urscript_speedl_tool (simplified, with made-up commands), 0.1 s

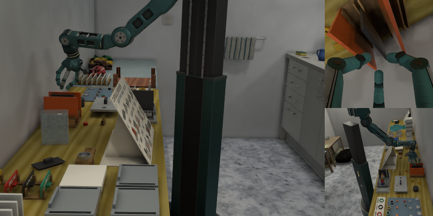R -472 441 1910, -40 92 -2, -78 -35 -53, 34, tips 0 -25 152, 22 12 152, -22 13 152. Base. Camera 620, 1 27 96, 100 -3 0

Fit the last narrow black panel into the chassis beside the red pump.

speedl(in_tool([0.000, 0.000, 0.000, 0.00, 0.00, 0.00]), a=5)
rq_move(197)
set_thumb([0.000, 0.000, 0.000])
set_index([0.000, 0.000, 0.000])
set_middle([0.000, 0.000, 0.000])
set_base([0.000, 0.000, 0.00])
